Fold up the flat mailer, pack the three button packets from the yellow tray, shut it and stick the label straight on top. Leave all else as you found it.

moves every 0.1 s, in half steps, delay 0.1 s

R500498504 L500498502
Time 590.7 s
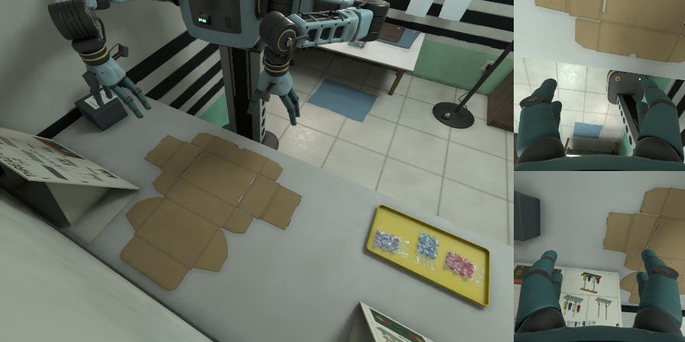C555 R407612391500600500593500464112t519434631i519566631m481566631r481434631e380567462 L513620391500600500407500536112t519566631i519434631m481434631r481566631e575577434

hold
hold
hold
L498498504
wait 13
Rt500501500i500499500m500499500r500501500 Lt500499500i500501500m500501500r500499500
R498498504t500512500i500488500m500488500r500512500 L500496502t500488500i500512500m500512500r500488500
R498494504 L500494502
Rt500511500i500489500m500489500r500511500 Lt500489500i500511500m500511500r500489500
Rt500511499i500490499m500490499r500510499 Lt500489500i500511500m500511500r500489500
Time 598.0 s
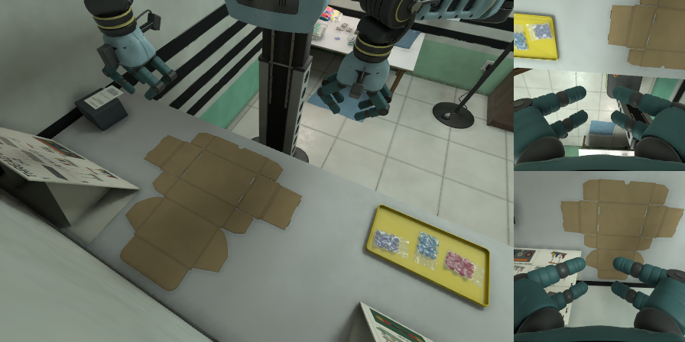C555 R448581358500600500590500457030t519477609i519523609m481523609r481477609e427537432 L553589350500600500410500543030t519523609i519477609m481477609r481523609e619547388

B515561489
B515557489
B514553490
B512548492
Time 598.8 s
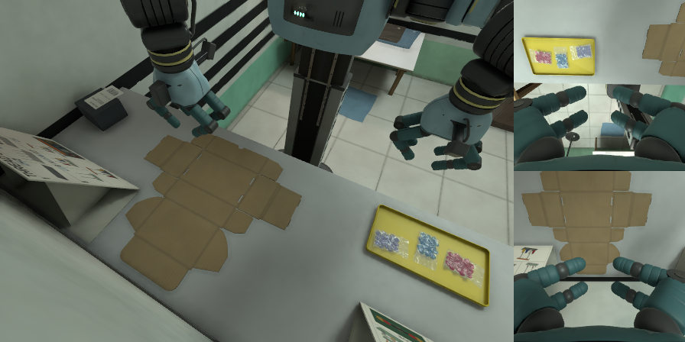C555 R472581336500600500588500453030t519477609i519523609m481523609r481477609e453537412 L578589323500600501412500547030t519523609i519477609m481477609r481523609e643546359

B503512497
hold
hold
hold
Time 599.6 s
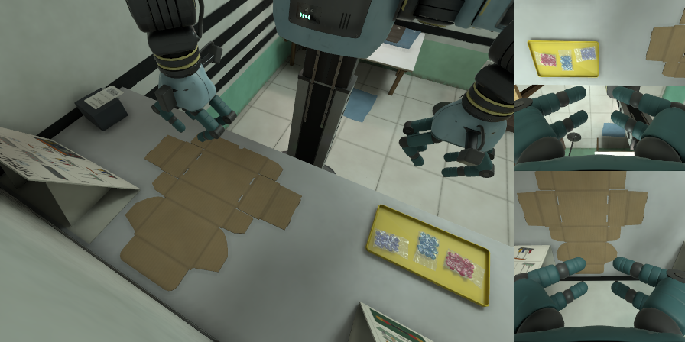C555 R474581334500600500588500452030t519477609i519523609m481523609r481477609e458537408 L580589320500600500412500548030t519523609i519477609m481477609r481523609e647547355

E462530
E430554
E408572
E405574
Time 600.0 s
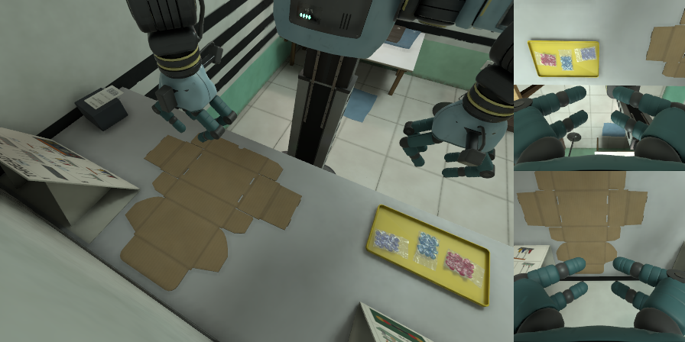C555 R474581334500600500588500452030t519477609i519523609m481523609r481477609e458537408 L579589320500600500412500548030t519523609i519477609m481477609r481523609e647547355

E424559
hold
hold
hold
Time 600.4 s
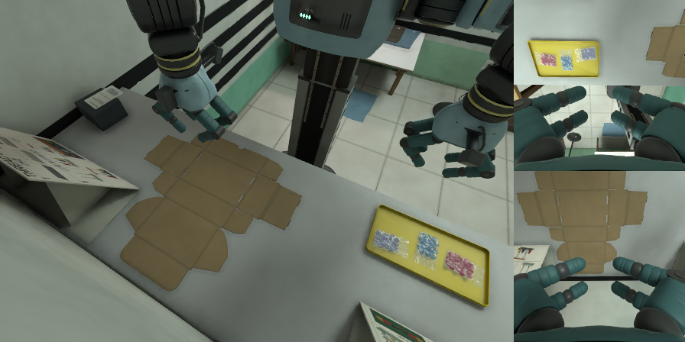C555 R475581334500600500588500452030t519477609i519523609m481523609r481477609e458537408 L580589320500600500412500548030t519523609i519477609m481477609r481523609e647547355

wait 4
R500500504
R508504502499496494500
R527514499498490483500
R553524496494482469500e496518497
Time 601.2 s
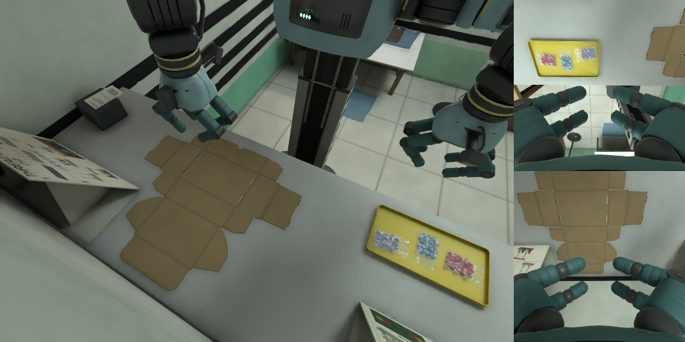C555 R475581334500600500588500452030t519477609i519523609m481523609r481477609e458537408 L580589320500600500412500548030t519523609i519477609m481477609r481523609e647547355

R580534493489474451500e489530501
R607536492484468433500e484540504
R632528492477466417500e480554504
R651512489469466401500e479566507
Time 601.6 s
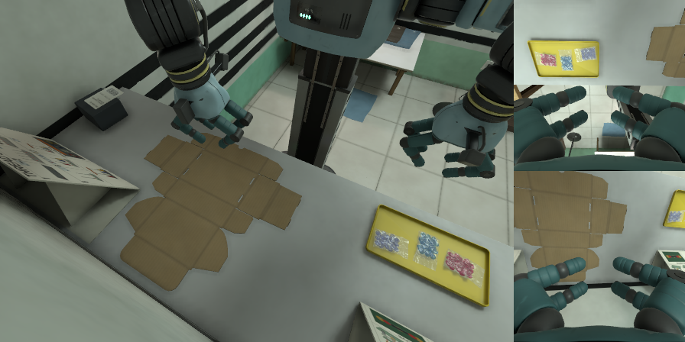C555 R485586332521598498591479463030t519477609i519523609m481523609r481477609e456541408 L580589320500600500412500548030t519523609i519477609m481477609r481523609e647547355

R658488485461474387500e475578513
R650458478453488375500e472586520
R623428467449508368500e470590528
R581410452448532367500e470600537
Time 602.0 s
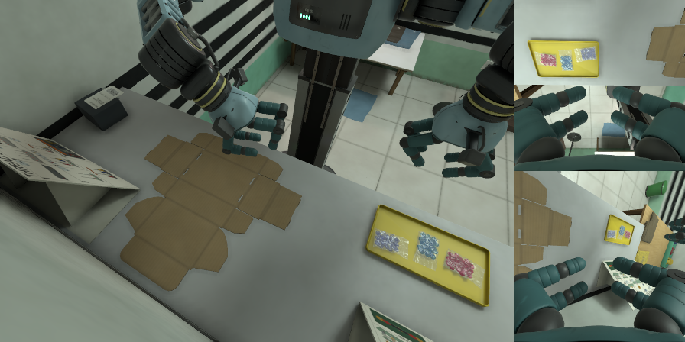C555 R513585329575565488564424487030t519477609i519523609m481523609r481477609e452554411 L580589320500600500412500548030t519523609i519477609m481477609r481523609e647547355

R525410432455560372500e473606542
R464432413468588383500e476612552
R414484401487608405500e485614556
R386552407510620435500e491612559
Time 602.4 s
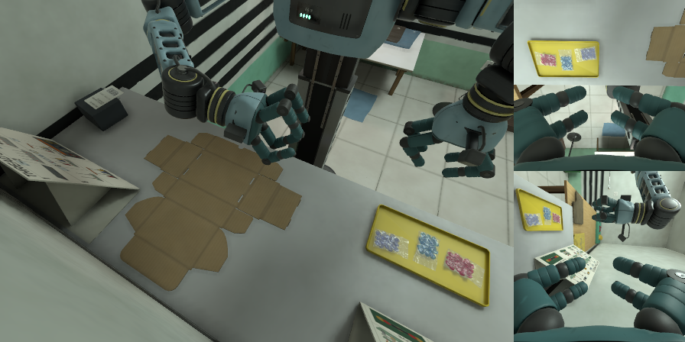C555 R520571320591508460508400499030t519477609i519523609m481523609r481477609e448565415 L580589320500600500412500548030t519523609i519477609m481477609r481523609e647547355

R380628431538618466500e498606560
R391692471565604494500e504600562
R400732518586582519500e507592567
R394736564594560542500e504582575
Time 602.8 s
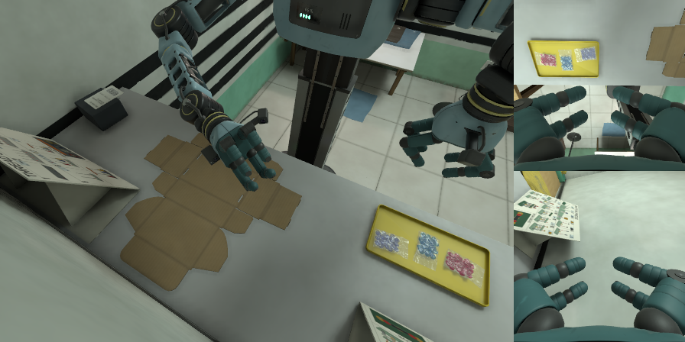C555 R501587305547499412479403490030t519477609i519523609m481523609r481477609e447584427 L580589320500600500412500548030t519523609i519477609m481477609r481523609e647547355

R376706599592534561500e500568580
R361668626586508574500e496554584
R358628645579482573500e492540582
R370598659571462568500e491530580
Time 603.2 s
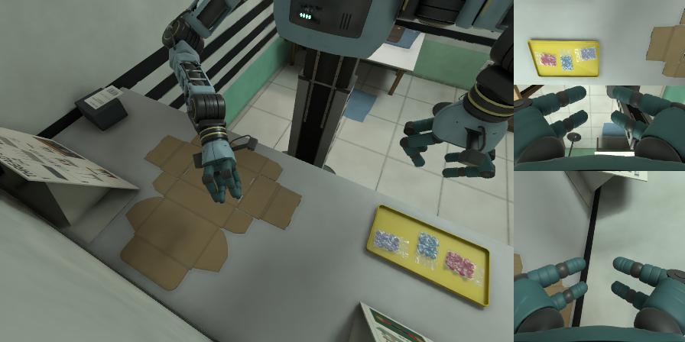C555 R484616315523544413497411454030t519477609i519523609m481523609r481477609e447592436 L580589320500600500412500548030t519523609i519477609m481477609r481523609e647547355

R389574669566446558500e492522577
R410554674560434547500e494516572
R427536672553428535500e494510565
R441522664546426525500e495506557
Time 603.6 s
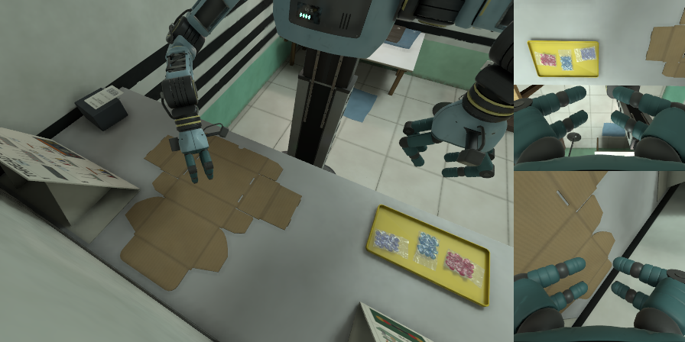C555 R464631343519580443541441430030t519477609i519523609m481523609r481477609e445596452 L579589320500600500412500548030t519523609i519477609m481477609r481523609e647547355

R455510652538426516500e495504550
R467500636530430509500e496502543
R474492616525438505500e499500535
R481490595519450501500e498498526
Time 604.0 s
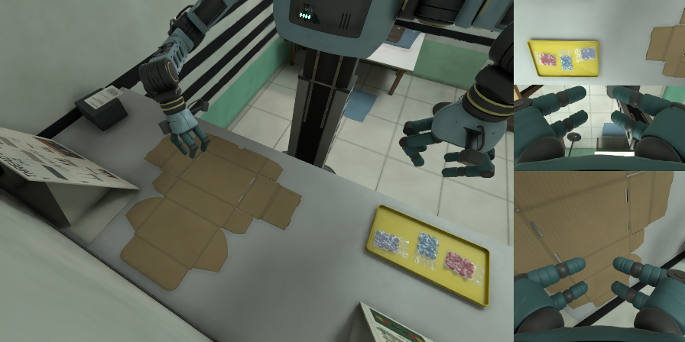C555 R457633366528591468570458442030t519477609i519523609m481523609r481477609e444597460 L579589321500600500412500548030t519523609i519477609m481477609r481523609e647547355

R487490573514462501500e499498519
R493494549509474500500e500500512
hold
hold
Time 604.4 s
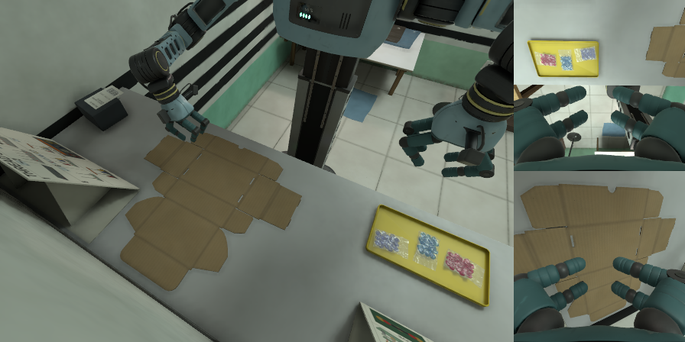C555 R455632377532593481581462454030t519477609i519523609m481523609r481477609e444597463 L579589321500600500412500548030t519523609i519477609m481477609r481523609e647547355

R499498507
hold
hold
hold
hold
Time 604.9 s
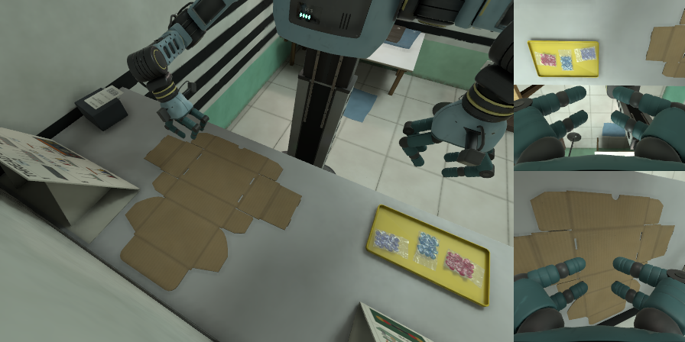C555 R455632379533593482581462455030t519477609i519523609m481523609r481477609e444597463 L579589320500600500412500548030t519523609i519477609m481477609r481523609e647547355

L498500501500504500500
L490502499497516499500
L478508494495532496500
L462514489492554493500e463504470
L444522485491574491500e449510460
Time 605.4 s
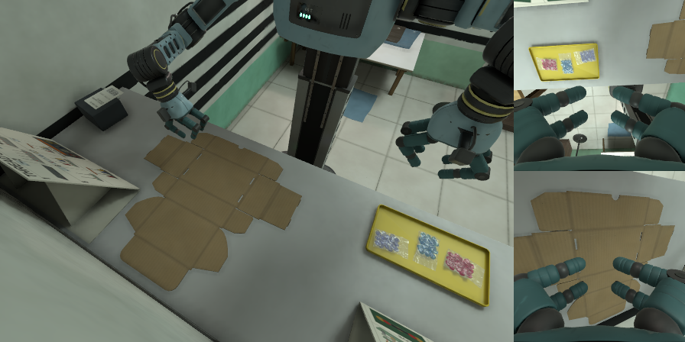C555 R455632379533593482581463455030t519477609i519523609m481523609r481477609e444597463 L578590320501600499417501556030t519523609i519477609m481477609r481523609e646546354

L425532484490596490500e432522450
L404542486492616489500e421530447
L383552495493634490500e406544444
L363562508493648492500e394560451
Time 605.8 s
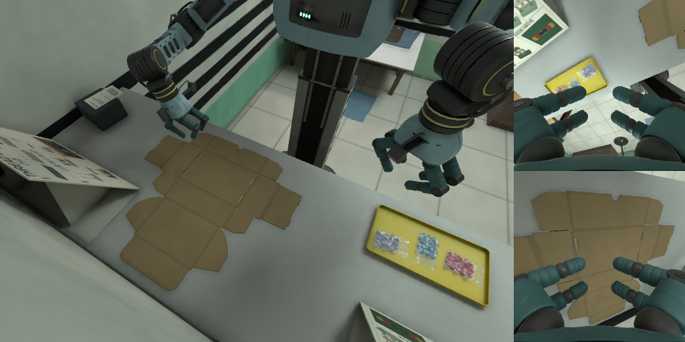C555 R455632378533593482581463455030t519477609i519523609m481523609r481477609e444596463 L564596317505600492463509593030t519523609i519477609m481477609r481523609e633550345

L349572523495660496500e386580457
L337580543497666499500e379600470
L333584561498668505500e379614486
L334586579501666511500e380628506
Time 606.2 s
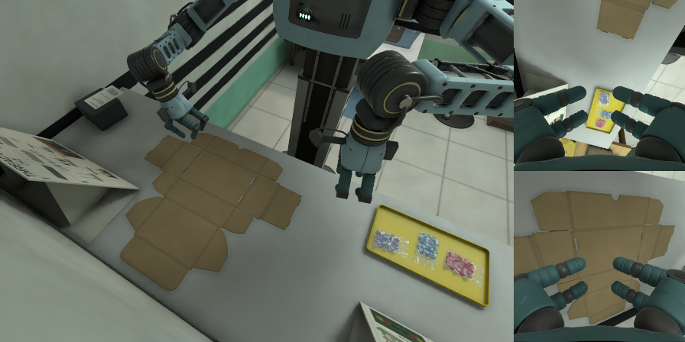C555 R454632378533593482581463455030t519477609i519523609m481523609r481477609e444597463 L540607321499599489546510588030t519523609i519477609m481477609r481523609e615563339

L338584592502660517500e386634525
L349580603501652522500e392636545
L362574607501640527500e404632561
L379566604500626530500e415622574
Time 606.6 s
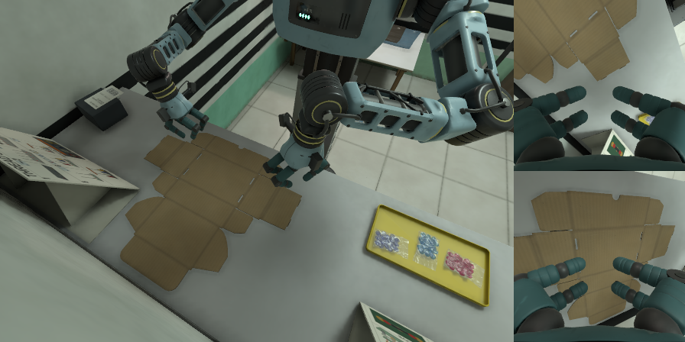C555 R454632379533593482581463455030t519477609i519523609m481523609r481477609e444597463 L518618333486599497592514535030t519523609i519477609m481477609r481523609e602578341

L397560599500610530500e426610581
L417552591500594530500e437596585
L434544579501576527500e448580581
L451534565499560523500e461562571
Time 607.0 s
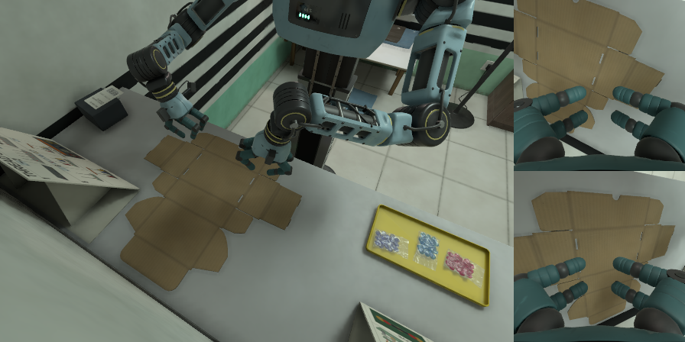C555 R454632379533593482581463455030t519477609i519523609m481523609r481477609e444597463 L502627348473596510594528479030t519523609i519477609m481477609r481523609e590596353

L466526550499546519500e472544556
L478518535500530513500e481528540
L488510520499518507500e487516523
hold
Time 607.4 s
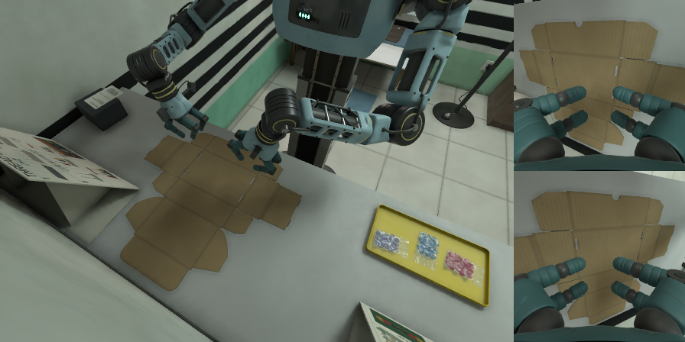C555 R454632379533593482581462455030t519477609i519523609m481523609r481477609e444596463 L496632356468593517583537458030t519523609i519477609m481477609r481523609e585604362

hold
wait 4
L504498500
L506500499
hold
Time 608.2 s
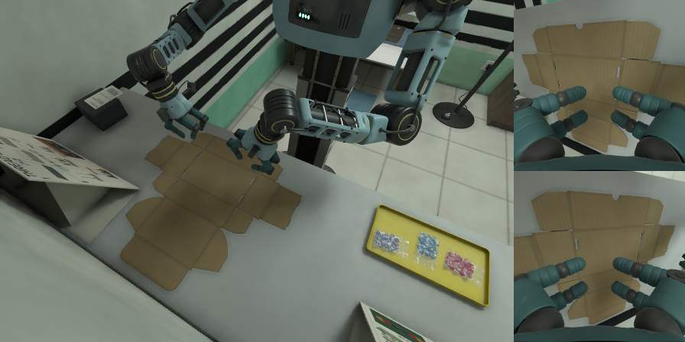C555 R454632379533593482581462455030t519477609i519523609m481523609r481477609e444597463 L495632357468593518581537455030t519523609i519477609m481477609r481523609e584605364

hold
hold
L503498501
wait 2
R499510514 L502508483499500503500
R495522528 L500522462497500504500
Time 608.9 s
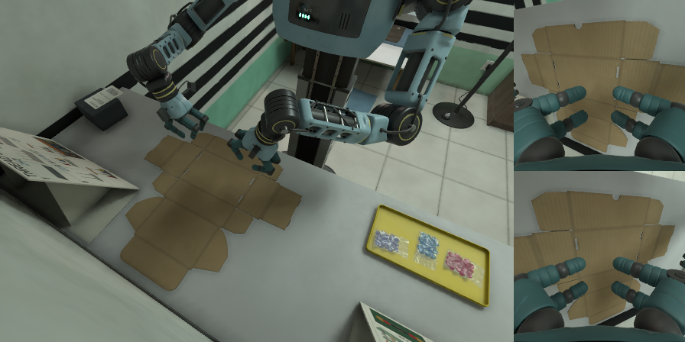C555 R454632379533593482581462455030t519477609i519523609m481523609r481477609e444597463 L495632356468593518582537455030t519523609i519477609m481477609r481523609e584605364

R490538549 L496538434496500505500
R485550565 L492550411493498504500
R481560579 L492560393491498505500
R481566586 L492564384489498506500
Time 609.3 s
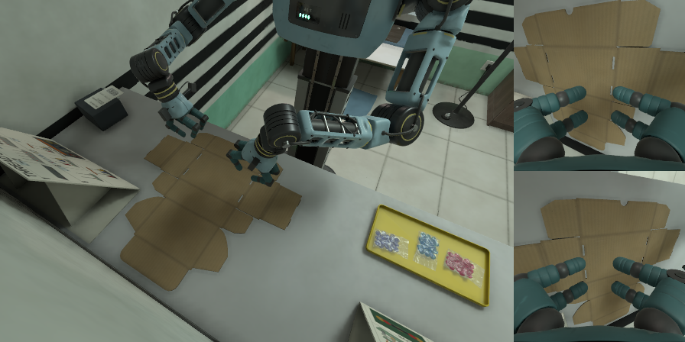C555 R452638386533593482581462455030t519477609i519523609m481523609r481477609e444595473 L494638346466593516581538455030t519523609i519477609m481477609r481523609e583603362

R480570588 L492568381489500506500
R482570585 L493568386489500506500
R485570569 L495570407491500505500
R490570549501498502500 L496570434493498504500
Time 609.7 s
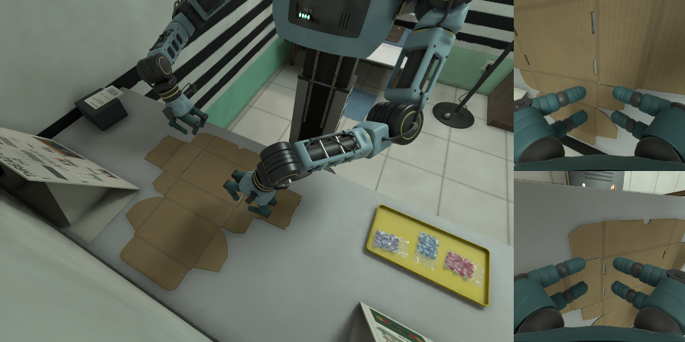C555 R449647397533592482581462456030t519477609i519523609m481523609r481477609e445593483 L492647330464592513580538453030t519523609i519477609m481477609r481523609e580600359

R495568528 L501568463
R500560512 L500560484
R504542500 L500542500
R507522492 L499524510
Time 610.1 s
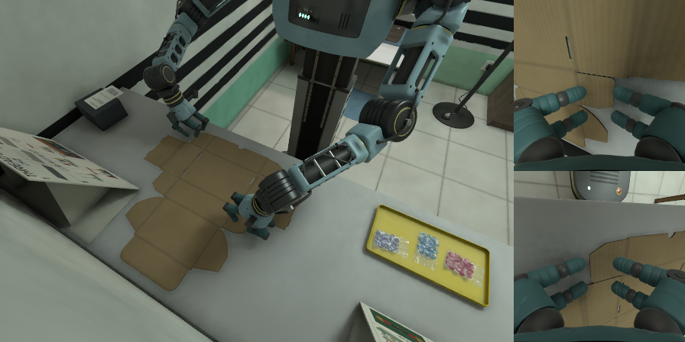C555 R448658403533593482582462456030t519477609i519523609m481523609r481477609e447593486 L492658322462592511580538453030t519523609i519477609m481477609r481523609e575597359

R508508486 L500510516498500501500
R509504484 L501504518
R510504485 L504502511
R516502487 L509502504t500502501
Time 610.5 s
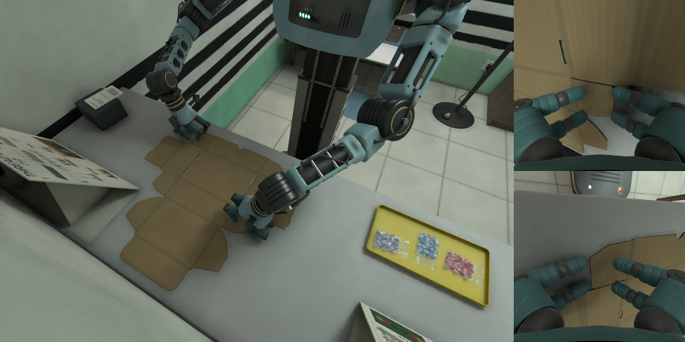C555 R448661402533593482582463456029t519478608i519523609m481523609r481478608e448595485 L491660324462592510580538453029t519522608i519477609m481477609r481523609e575598360

R523502488r500499502 L520502496t500502502
R535502485t500498502r500498502 L533502489t500503502
R548502483 L544502485
R559502479r500498502 L556502481t500504502
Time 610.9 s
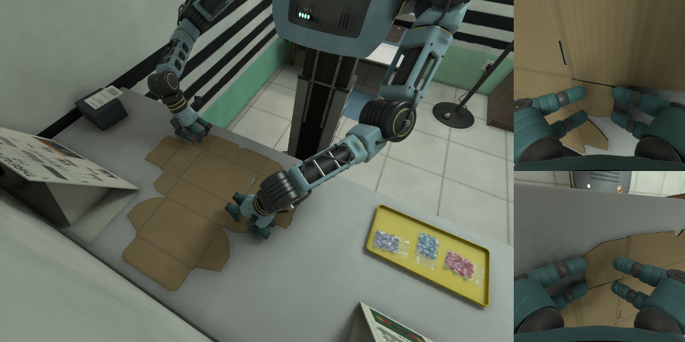C555 R450661400532593482582463456029t519478608i519523609m481523609r481478608e448596483 L493660324462592510579538452028t519521608i519477609m481477609r481523609e577599360

R566502475t500498502 L563502477
R572504472r500498502 L568502474t500504503
R576504472t500498502 L573504472t500504503
R578504471r500498502 L576504472
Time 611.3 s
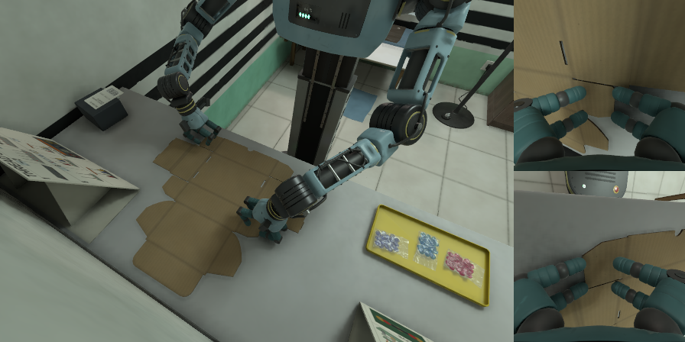C555 R460661396532593483582464456030t519477608i519523609m481523609r481477609e450600481 L502660320462592509579538453029t518522608i519477609m481477609r481523609e586602359

R580504470 L578504471
R580504470t500498503r500498503 L576504472t500505503
R575504471 L572504472
R570504473 L568504474
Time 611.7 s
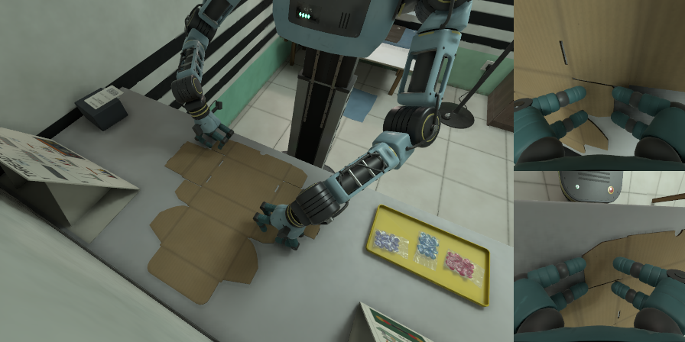C555 R471660392532593483582464456030t519477609i519523609m481523609r481477609e453604477 L513660316462592509580538453029t518522609i519477609m481477609r481523609e595603358

R563504477t500497502 L561504478t500506503
R555506479r500497502 L553506480
R543506483 L542506486
R533506489 L531506490
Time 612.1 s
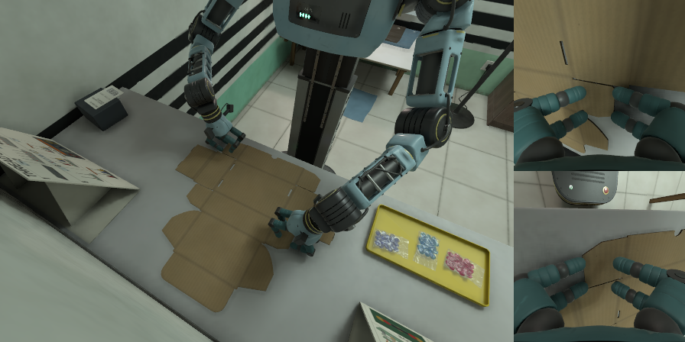C555 R479660389532593483582464456030t519477609i519523609m481523609r481477609e455606474 L521660313462592510580538453029t518522609i519477609m481477609r481523609e599603358

R524506494 L521506493
Lt501506503
hold
Lt501507503
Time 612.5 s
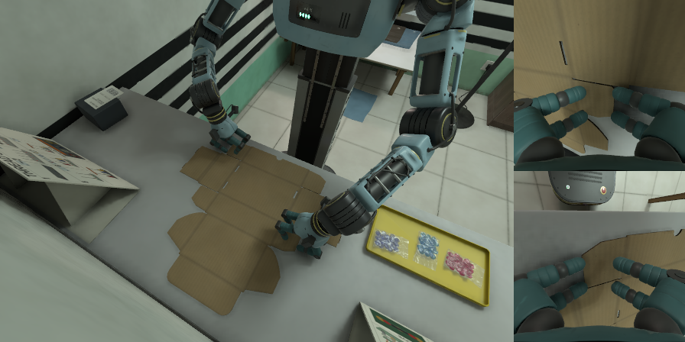C555 R482660387532593482582463456031t519476609i519523609m481523609r481477609e456607473 L524660311462592510580538453029t518522609i519477609m481477609r481523609e601603358

Rt500499502 L504506500
Rr500498502
R504506500 L506504499t499508504
R498504505 L511488496
R493502513e500498513 L521470497
R491500516499498498500r500498502e500496516 L537462521502500499500
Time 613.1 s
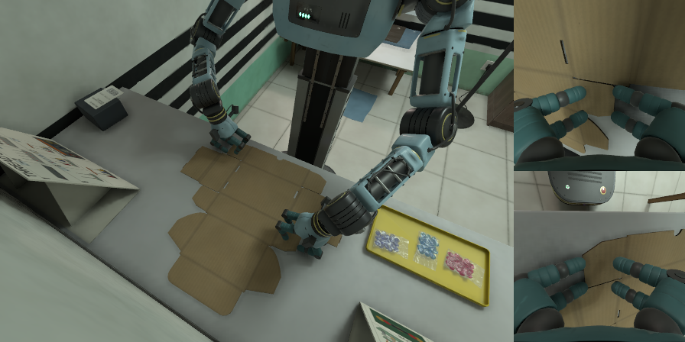C555 R482660387532593482582463456030t519477609i519523609m481523609r481477609e456607473 L525659311462592510580537453030t520523609i519477609m481477609r481523609e601602358

R489500517r500498501 L547462554t499502501
R491498516 L555472589505500497500t500497498
Rt500497501 L560484611507500496500t500495497
R498500508r500498501 L562494623510500497500
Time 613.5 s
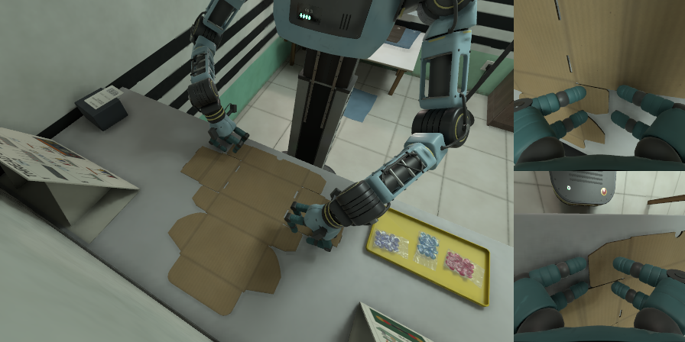C555 R481660389533593482582463457030t519477610i519523609m481523609r481477610e456606476 L532654318463592510580537453034t519527611i519477609m481477609r481523609e614604361

R498500505 L565498628510500497500
R498502505t500498500r500499500 L566500630510500497500
L564500631509500495500
R498502505 L557508622509500495500
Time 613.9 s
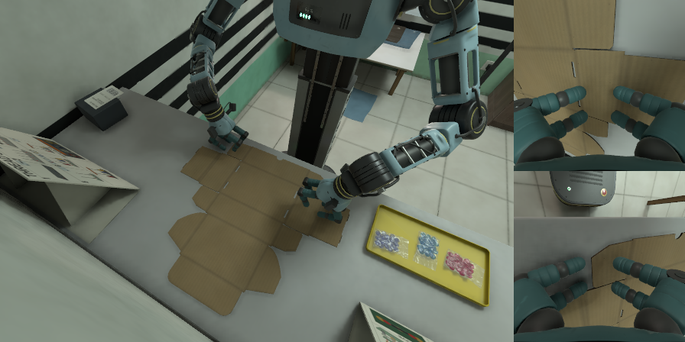C555 R480660390533593482582462457031t519476610i519523609m481523609r481476610e456606476 L541654335464592513581538455030t519523609i519477609m481477609r481523609e626605368

R498504505 L548520606509500495500
Rt500499500r500499500 L532538576
R501506502 L514548547
R508506498 L498540526
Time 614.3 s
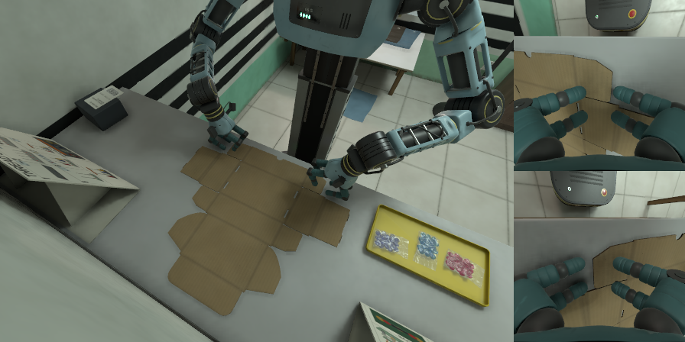C555 R480660391533593482582463457031t519476609i519523609m481523609r481477609e456606476 L549657353466593517582538457030t519523609i519477609m481477609r481523609e637604376

R515506494t500499501 L486524517
R520504491 L482510512
R524504489 L480506513
L483504511r500501501
